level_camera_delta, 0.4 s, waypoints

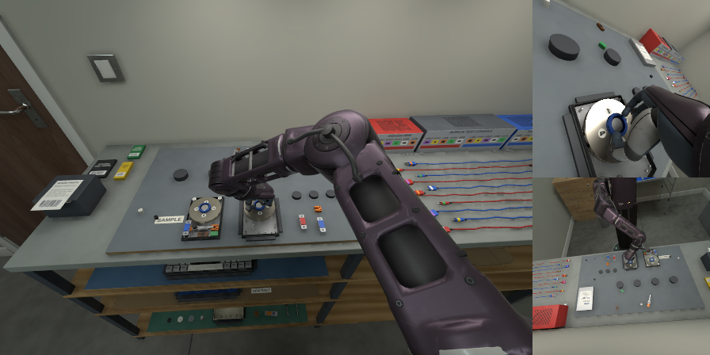R -20 495 415, 0 100 0, 80 0 60, 17, tips 13 19 91, 14 59 92, 5 38 53, -9 36 47, -18 35 42. Base. Camera 1370, 0 68 73, 100 0 0

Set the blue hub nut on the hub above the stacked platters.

R498503502499407500507t499495500i499504500m500500500r500500500l500500500 B500500500
